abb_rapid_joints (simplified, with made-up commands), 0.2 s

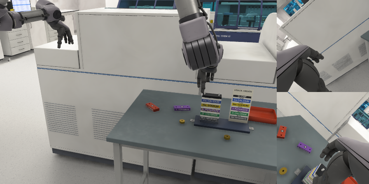R joints -22 21 106 24 -46 -7, 354 -354 196, 0 0 -100, 98 19 0, 50, tips 15 14 124, 23 79 125, 5 80 126, -11 40 66, -27 37 59. L joints -21 44 126 25 -62 28, 397 395 359, 0 0 -100, -100 0 0, 96, tips 15 12 123, 26 -105 124, 5 -106 125, -16 -106 122, -40 -102 103. Torso joints 788. Base. Camera -784 -376 628, 89 26 -38, 28 -96 -1
T_ROB_R: MoveAbsJ [-22.3,21.3,106.2,24.1,-46.0,-6.7], v10, fine, tool0;
T_ROB_R: g_MoveTo 50.5;
T_ROB_R: Set_thumb [15.1,13.9,124.4];
T_ROB_R: Set_index [23.4,79.3,125.2];
T_ROB_R: Set_middle [5.0,79.6,125.5];
T_ROB_R: Set_ring [-11.3,40.2,66.2];
T_ROB_R: Set_little [-27.0,37.3,59.3];
T_ROB_L: MoveAbsJ [-21.2,44.5,125.7,24.8,-61.8,27.6], v10, fine, tool0;
T_ROB_L: g_MoveTo 96.0;
T_ROB_L: Set_thumb [15.0,12.0,123.1];
T_ROB_L: Set_index [25.9,-105.4,124.4];
T_ROB_L: Set_middle [5.0,-106.2,125.3];
T_ROB_L: Set_ring [-16.1,-106.3,121.7];
T_ROB_L: Set_little [-39.7,-102.0,103.2];
Set_torso [788.3];
Set_base [0.0,0.0,0.0];

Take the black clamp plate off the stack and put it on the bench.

T_ROB_R: MoveAbsJ [-21.3,25.9,104.1,22.9,-44.5,2.8], v300, fine, tool0;
T_ROB_R: g_MoveTo 50.6;
T_ROB_R: Set_thumb [15.2,13.9,124.4];
T_ROB_R: Set_index [23.3,78.8,125.2];
T_ROB_R: Set_middle [5.0,80.0,125.5];
T_ROB_R: Set_ring [-11.3,40.2,66.3];
T_ROB_R: Set_little [-27.4,37.3,58.7];
T_ROB_L: MoveAbsJ [-21.2,44.5,125.7,24.7,-61.9,27.6], v10, fine, tool0;
Set_base [-0.1,-0.1,0.0];
